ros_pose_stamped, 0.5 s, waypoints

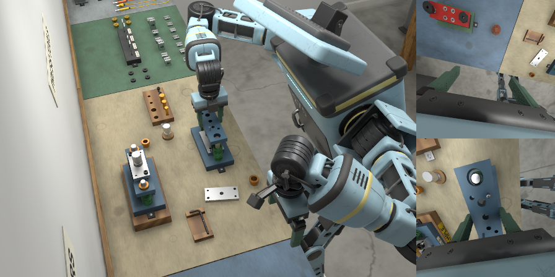R 379 -156 1015, 1 0 -100, -100 1 -1, 58. L 377 398 1204, 0 0 -100, 0 -100 0, 110. Base. Camera 679 897 2060, -18 -67 -72, -95 30 -4
right_pose: {position: {x: 0.3794, y: -0.1561, z: 1.0152}, orientation: {x: -0.705, y: 0.709, z: -0.004, w: 0.001}}
right_gripper: {position: 0.0579}
left_pose: {position: {x: 0.3767, y: 0.3976, z: 1.2042}, orientation: {x: 1.000, y: 0.000, z: -0.001, w: 0.001}}
left_gripper: {position: 0.1100}
base: {forward: 0.0000, left: 0.0000, turn_left: 0.000}

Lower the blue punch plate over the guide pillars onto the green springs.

right_pose: {position: {x: 0.3793, y: -0.1561, z: 0.9860}, orientation: {x: -0.705, y: 0.709, z: -0.004, w: 0.001}}
right_gripper: {position: 0.0478}
left_pose: {position: {x: 0.3762, y: 0.3979, z: 1.2042}, orientation: {x: 1.000, y: 0.000, z: -0.001, w: 0.001}}
base: {forward: 0.0000, left: -0.0001, turn_left: 0.000}
